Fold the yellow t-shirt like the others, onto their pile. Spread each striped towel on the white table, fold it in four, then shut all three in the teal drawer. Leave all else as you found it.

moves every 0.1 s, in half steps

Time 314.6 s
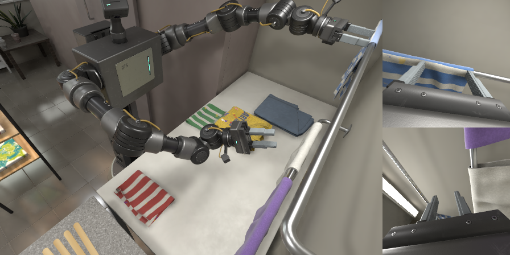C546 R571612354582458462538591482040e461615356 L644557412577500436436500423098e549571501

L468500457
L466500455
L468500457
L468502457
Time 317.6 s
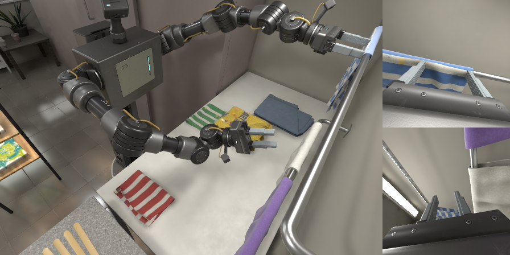C546 R571612355582458462538591482040e461615356 L629557393577500436436500423098e543568490

L472502459
L466502455
L466500455
L468500455
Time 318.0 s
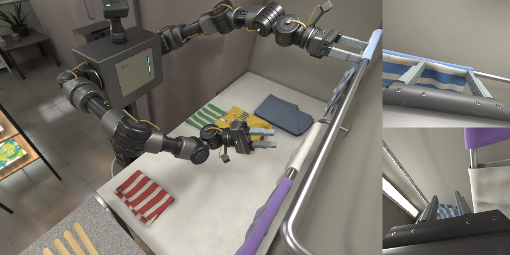C546 R571612354582458462538591482040e461615356 L623557386577500436436500423098e540568485

L466500455
L466502455
L467502453
L468502455
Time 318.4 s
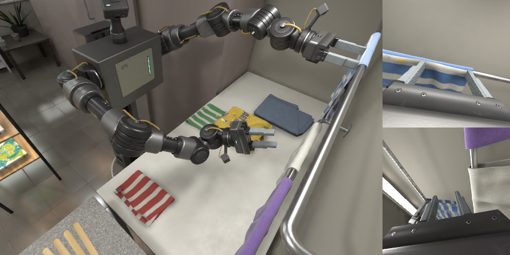C546 R571612354582458462538591482040e461615356 L616556378577500436436500423098e536569478

L468502455
L468502455
L468502455
L466502455
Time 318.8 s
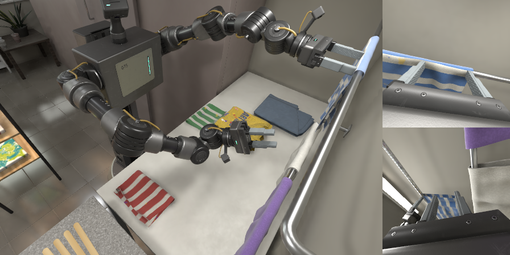C546 R571612355582458462538591482040e461615356 L610556370577500436436500423098e531570471

L466502455
L468502455
L468502455
L475502462
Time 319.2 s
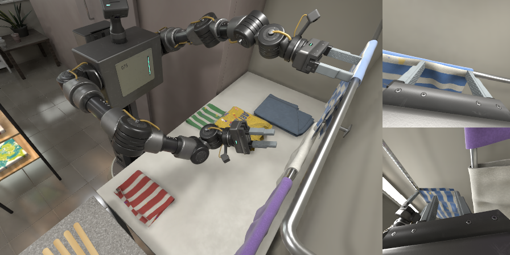C546 R571612355582458462538591482040e461615356 L603556362577500436436500423098e523573461

L482504471
L480496473498502498500
L481494477
L485504478e483518479
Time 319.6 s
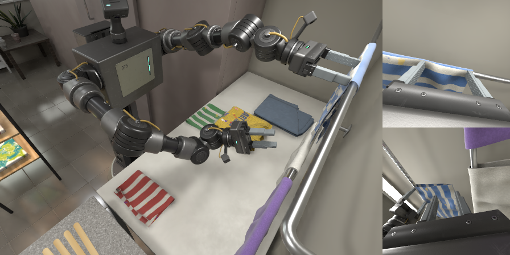C546 R571612354582458462538591482040e461615356 L599556358576499435435500424098e516578453

L487508476e503514494
L496510485502500502500e514510504
L505508495503498505500e516510504
Le512506504
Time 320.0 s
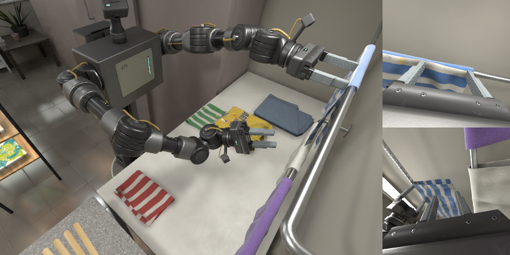C546 R571612354582458462538591482040e461615356 L597556355577500436436500423098e516580452

hold
hold
hold
hold
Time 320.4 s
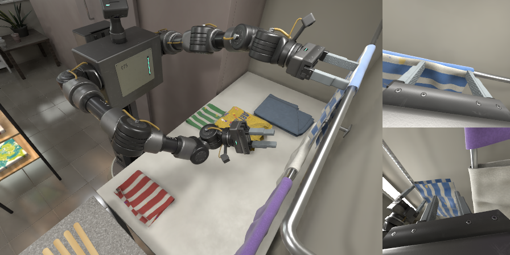C546 R571612354582458462538591482040e461615356 L597556355577500436436500423098e516580452

hold
hold
hold
hold
hold
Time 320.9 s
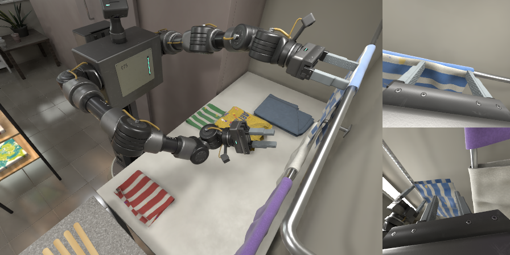C546 R571612354582458462538591482040e461615356 L597556355577500436436500423098e516580452

hold
hold
hold
hold
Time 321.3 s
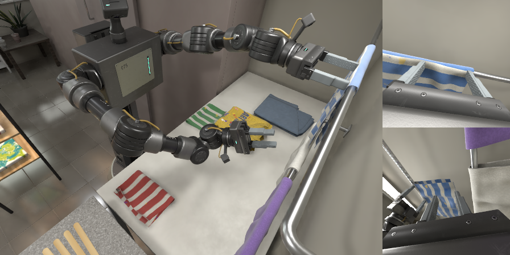C546 R571612354582458462538591482040e461615356 L597556355577500436436500423098e516580452

hold
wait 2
L493488505496502497500e536490530
L492500515498500500500e562484556
L490514527502500502497
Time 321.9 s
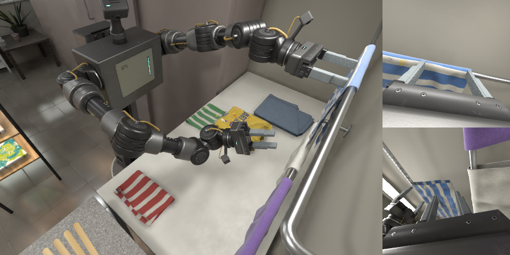C546 R571612354582458461538591482040e461615356 L596556356577499436436500423098e522579457

L494520538495502505500
L495512544484506510492
L509520550478508515500
L518526555473508516496
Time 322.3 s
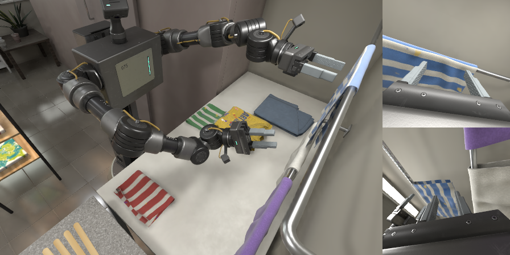C546 R571612354582458462538591482040e461615356 L596560365575498433434487426086e538580472

L528534559471508518500
L531538563469510518494
L532540559469510518500
L530542555469510518496
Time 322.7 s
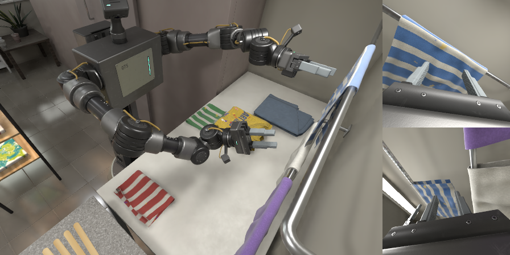C546 R571612354582458462538591482040e461615356 L602567377571492430432465435076e551589487

R500500500 L527540549469510518500
L526542542469510518496
R502500498 L523540536469508516500
L523540534469508516496
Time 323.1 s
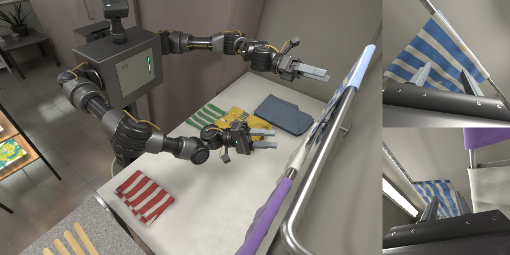C546 R572612354582458462538591482040e461615356 L606576385568486428434445448068e558601498

R504498499500502500500 L522540532469508518500
R504498499 L520542531469510518496
R506498499 L520542529469510518500
R507498497 L520544529469508516495
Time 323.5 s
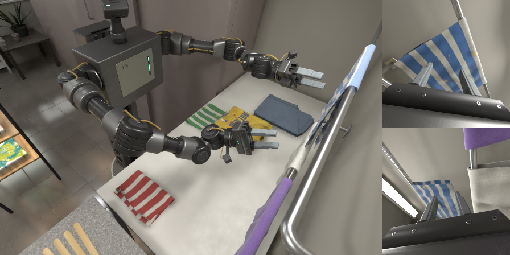C546 R573612354582458461538591481040e461615356 L611584391566479428439428466059e561612505

R509496497 L518544525469508516500
R509496497 L519544523469508518496
R509496497500502500500 L519542523469508518500
R509498497 L519544523469508518496
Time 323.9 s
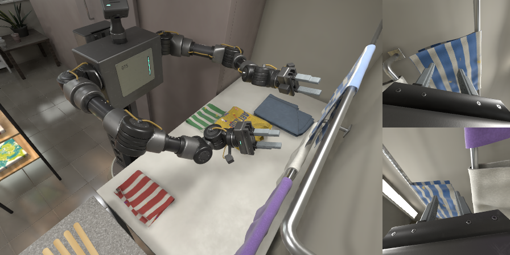C546 R574611353581458460538591481040e462616357 L614592396565472429447417485051e562623508

R509498497 L519546523469508516500
R509498497 L519544521469510516495
R511496496 L520544517469510518500e492546501
R513496496 L520544515469508518496e489546494
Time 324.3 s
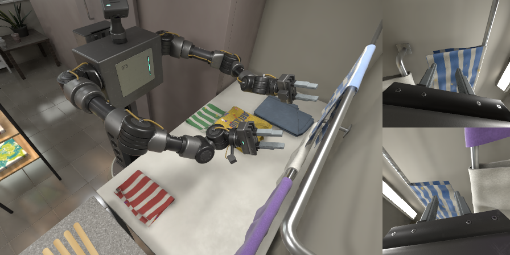C546 R577611352581458460538591481040e463616358 L618601400564465432457410506042e560633509

R515494496 L520546513469508518500e488546488
R517494494 L523548511469508518500
R517496494 L521540509474506514500
R513496496 L517532507480506511500
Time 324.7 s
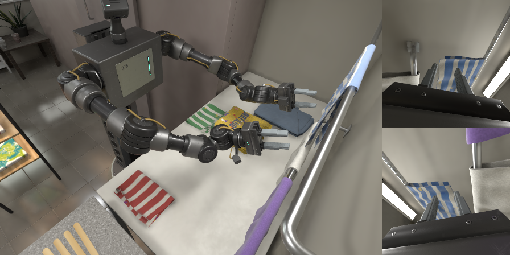C546 R580610352581458460538591481040e465617360 L622610402565459436467409525042e558642506

R506498499 L509516505489504506500
L503506505493502503497
hold
hold
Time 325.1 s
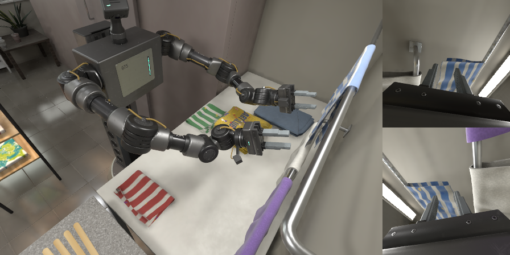C546 R580610352581458460538591481040e465617360 L623611402565457437470410530039e557644505

hold
hold
L498500500
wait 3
R505498497 L501498492
R511494492500500498500 L504494486
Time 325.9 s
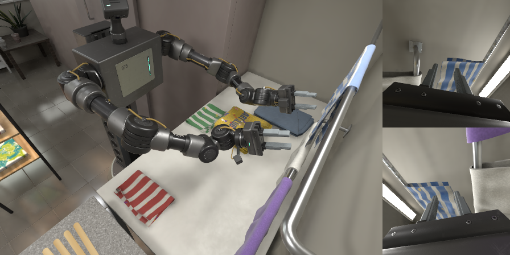C546 R581609351581458460538591481040e465617361 L623611401565457437470409530039e557644505

R520492489 L506488477498500498500
R524490485498500498500 L510488473
R527488484498500498500 L512488473
R527488484498500498500 L516486476498500500500
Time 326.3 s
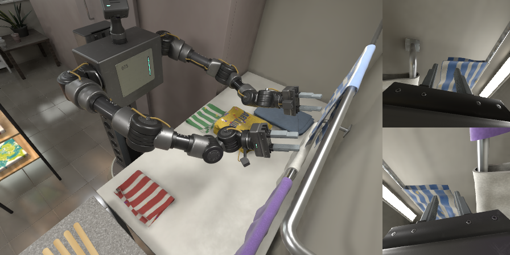C546 R586607348581456460539590480040e468619364 L625609396564456437469410530039e555643498

R528486488 L517486480
R526486488500500498500 L517486482498500498500
R522486491500500498500 L515488484
R515490492 L512492490
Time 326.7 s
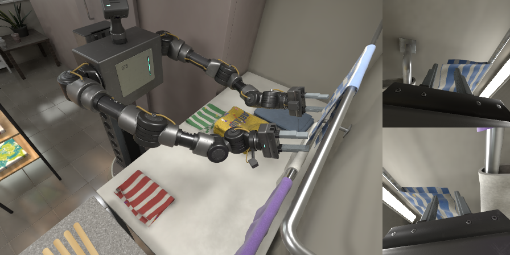C546 R591605346580455461541589480040e472621370 L629606393564455437468411531039e554640492

R509494495 L507496495
hold
L500498500
hold
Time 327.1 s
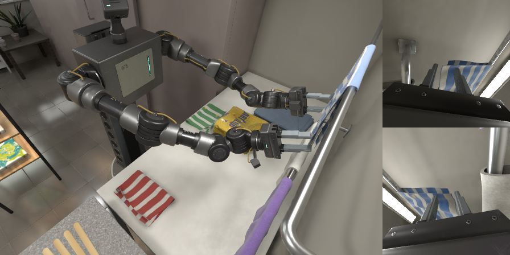C546 R592604346580455461541589480040e473622372 L629606393564455438468411531039e553639490

hold
hold
R500494498499500496500 L503490496496500497500
R502488498495500493491 L507482495493500493491
R506490499495500491500 L507484493493500493500
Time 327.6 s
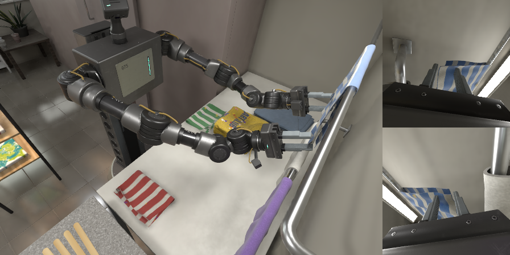C546 R592603345579452461543588479031e474623374 L630604392562452439465413534036e552639487

R506494499495500491490 L507494495493498493482
R506498501497500493490 L505498495
R504498501498500498490 L505498497498500498492
R502496498 L502496498
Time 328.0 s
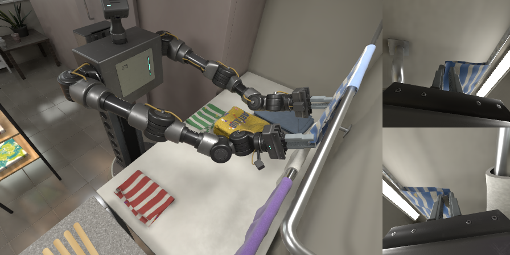C546 R593602345577449462546586477015e478627382 L631603391561449440463414536013e550638482

R500498498500500500497 L500498498
hold
hold
hold
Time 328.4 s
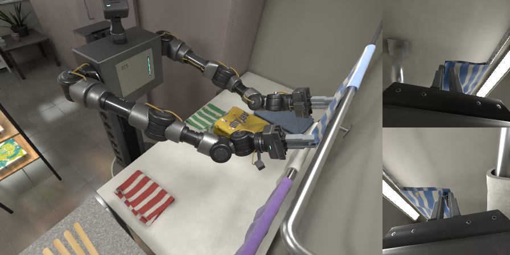C546 R593602345577449462546586477012e478628382 L631603391561449440463414536013e549637481

R500500500500500500494 L498498500500500500487
R500500500500500500494
L500500500
hold
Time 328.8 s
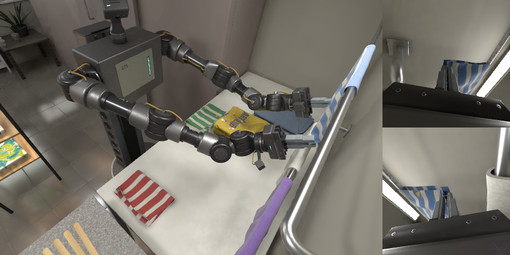C546 R593602345577449462546586477008e478628383 L631603391561449440463414536002e549637481

L500500498
hold
hold
hold
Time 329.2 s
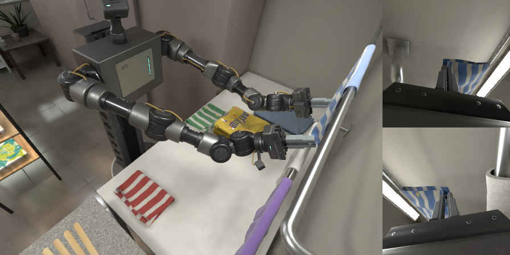C546 R593602345577449462546586477008e478628383 L631603390561449440463414536002e549637481

hold
hold
hold
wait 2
R501502496503500507500 L500494502503502505500
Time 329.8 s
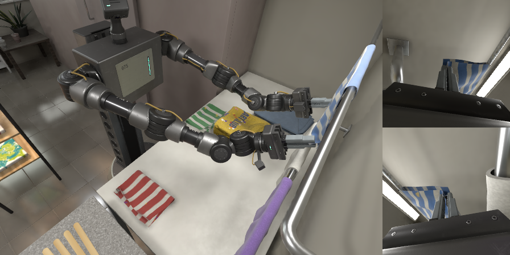C546 R593602345577449462546586477008e478628383 L631603390561449440463414535002e549637481

R498496500506500513500 L498490502509502509500
R491482503511498520500 L494484501518504517500
R487474508512496526500 L486480502523506520500
R480472509514494530500 L481474507527506522500
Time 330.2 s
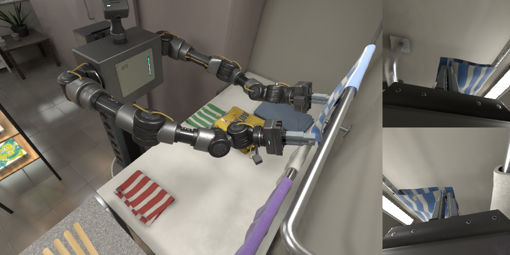C546 R592600345584463460533593484008e471617368 L630600391565463433474407526002e555634491

R478476513513494532500 L478474509527508524500e533450566
R476476513515494533500 L476474511527508524500e528444555
R474474512515496533500 L474474510527508524500e522440544
R470472512515494533500 L470474512527506524500
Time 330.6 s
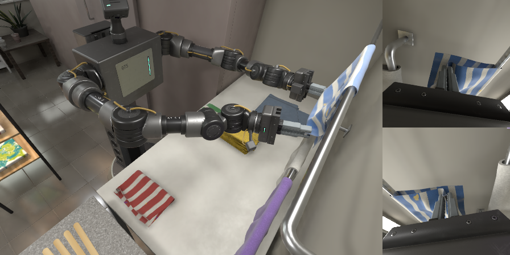C546 R587595347591486460513599494008e461605357 L625595393566486426490401510002e560625502

R466472513513494532500 L468472513527506524500
R464470513513494532500 L465470515529506523500
R461470514513494534500 L461466516529508523500
R455464518513492534500 L455464518529508523500
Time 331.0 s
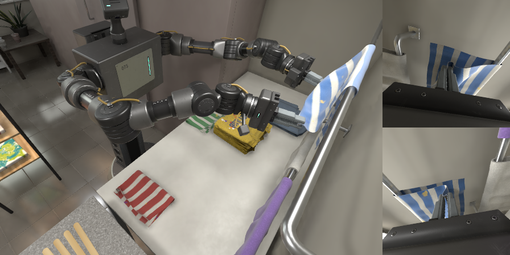C546 R580589350593509464491600503008e455596353 L618589396563509423505400493002e561613505

R447462518511492534500 L449462519529506523500
R440460519511492534500 L442460520529506523500
R436460521511490534500 L436458521529506523500
R432462522513490534500 L432462522529508521500
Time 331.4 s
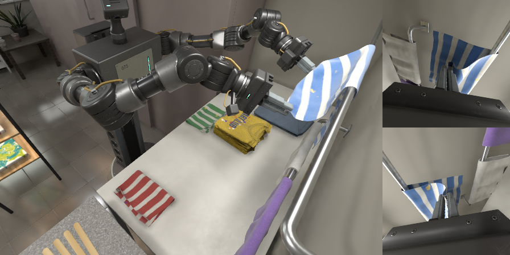C546 R568581354591531471470595509008e451584354 L607581399557532424519405475002e559597502

R432468522513492534500 L432468524529506521500
R432474522509494532500 L432474524526504518500e467412479
R432480522506494527495 L432480524522502515500e469418491
R430482522505496521500e467446507 L432482524518500513500e469424503
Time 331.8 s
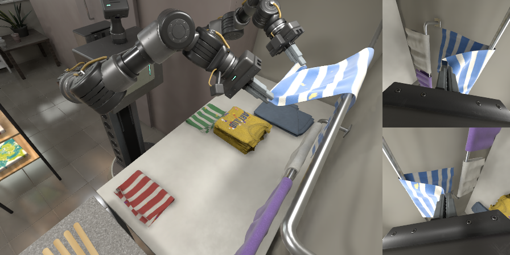C546 R555576358584549478452587512003e447573357 L594576404550549429528413460002e553581499

R430484522505496519500e457442506 L432482524516500513500e469428507
R428484522505496519500e448440506 L428482524517500511500e466428511
R426486521505496519500e446442508 L426484523515500510500e461424516
R424488523506496517500e444446508 L424490521515500510500e458424522
